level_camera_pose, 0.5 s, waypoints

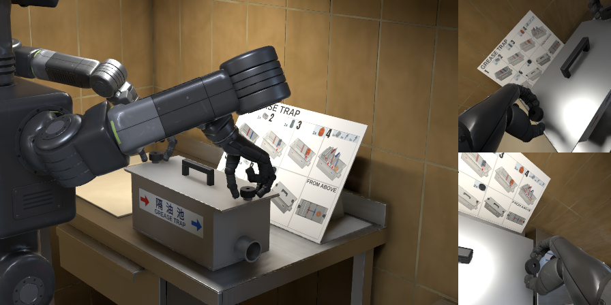R 44 550 1530, 0 100 -1, 94 1 33, 36, tips 15 21 124, 23 73 125, 7 72 125, -10 40 66, -21 39 59. L -177 551 1785, 0 100 0, -95 0 -32, 36, tips 15 -21 124, 24 -72 125, 7 -72 126, -10 -40 64, -22 -40 59. Base. Camera 723, 0 29 96, 100 -1 0
R511638633500600499594501533036t500500500i500500500m500500500r500500500l500500500 L456638696500600500405500468036t500500500i500500500m500500500r500500500l500500500 B500500500

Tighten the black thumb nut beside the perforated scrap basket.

R511638632500600499535501594036r500500501l500501500 L456637696500600500465500406036t501500500m500501500r500500502l500500501
